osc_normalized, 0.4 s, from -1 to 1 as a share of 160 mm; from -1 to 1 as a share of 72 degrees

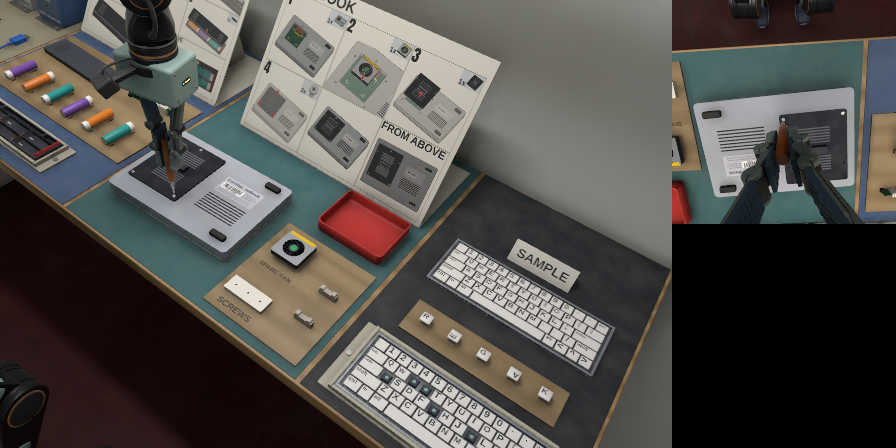R 466 -12 116, 0 -1 -100, -20 98 0, 11. Base. Camera 21 -596 739, 59 35 -73, 59 -80 9

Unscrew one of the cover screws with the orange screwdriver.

[-0.005, 0.004, -0.049, 0.000, 0.000, 0.094, 0.91, 0.000, 0.000, 0.000]
